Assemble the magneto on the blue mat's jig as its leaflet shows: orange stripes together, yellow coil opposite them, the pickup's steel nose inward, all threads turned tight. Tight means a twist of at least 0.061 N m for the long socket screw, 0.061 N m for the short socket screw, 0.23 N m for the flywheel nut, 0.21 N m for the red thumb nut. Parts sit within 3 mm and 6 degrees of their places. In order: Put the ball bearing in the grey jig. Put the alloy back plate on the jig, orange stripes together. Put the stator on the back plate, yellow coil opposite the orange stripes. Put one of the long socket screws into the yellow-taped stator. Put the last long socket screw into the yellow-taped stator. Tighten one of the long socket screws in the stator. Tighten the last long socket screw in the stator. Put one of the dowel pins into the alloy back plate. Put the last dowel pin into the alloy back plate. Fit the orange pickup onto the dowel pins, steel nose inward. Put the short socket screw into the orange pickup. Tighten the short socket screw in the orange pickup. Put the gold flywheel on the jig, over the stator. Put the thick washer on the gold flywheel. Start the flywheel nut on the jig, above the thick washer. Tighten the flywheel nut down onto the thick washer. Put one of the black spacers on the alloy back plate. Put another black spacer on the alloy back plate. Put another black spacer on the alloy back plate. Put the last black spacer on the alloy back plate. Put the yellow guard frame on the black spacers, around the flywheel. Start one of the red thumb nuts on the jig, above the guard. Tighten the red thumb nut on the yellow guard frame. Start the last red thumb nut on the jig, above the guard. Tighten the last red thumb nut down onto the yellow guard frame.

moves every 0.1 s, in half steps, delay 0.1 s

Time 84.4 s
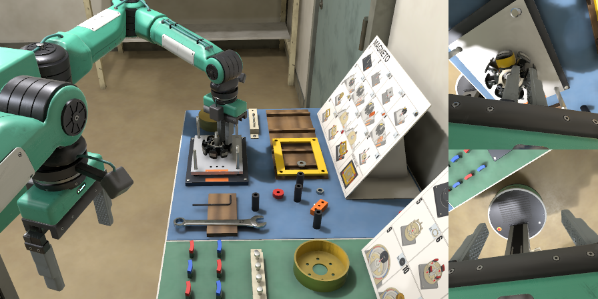C534 R449615355499600500469500405110e414576271 L497670506500600500578500437012e429602567

hold
L498498496500550500488
L501498496500600500500
L501498496500616500500
L499498494500616500500
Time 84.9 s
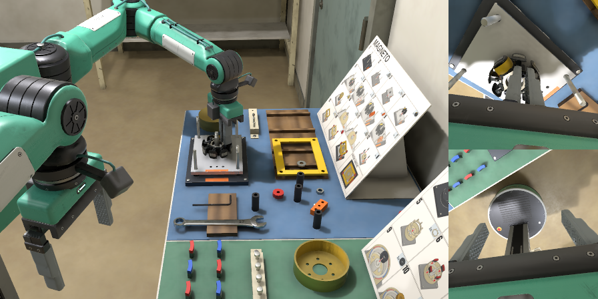C534 R449615355499600500469500405110e414576271 L497670505500600500540500408007e430602567

L499498494501616498500
L496498495501618498500
L496498495500618500500
L496498495502600501510
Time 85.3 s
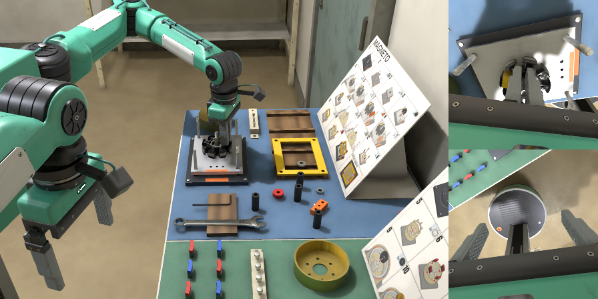C534 R449615355499600500469500405110e414576271 L497670505500600500453500412007e430601567

Re501502498 L498498499500518500506e504508498
L499498502500430500500
L501498503501388498500
L498500503500382500500
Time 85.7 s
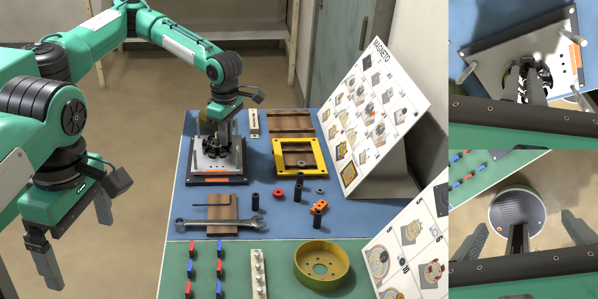C534 R449615355499600500469500405110e414576271 L497670505500600500459500409013e430602567

L497498501500384500500
L499498502500384500500
L496498502500382500500
L496498502500398500487
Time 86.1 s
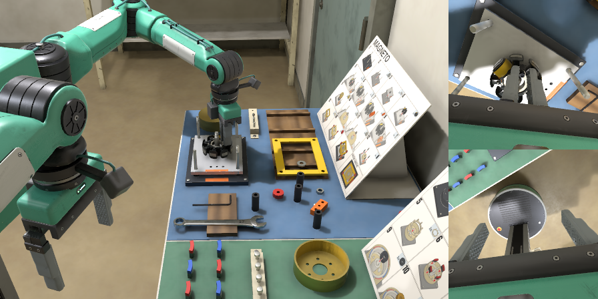C534 R449615355499600500469500405110e414576271 L497670505499600500556501417013e430602567

L497498501500482500500
L498498499501570498500
L501498496499610497500
L501498496500618500500
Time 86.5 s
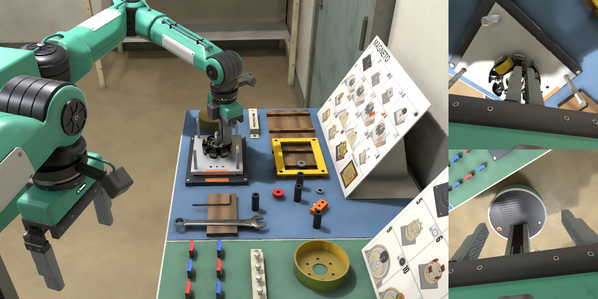C534 R449615355499600500469500405110e414576271 L497670505500600501540501409006e430601567

L499498494500618500500
Re501502498 L499498494500616500500e504508498
L498498496500616500500
L498498496501604498510
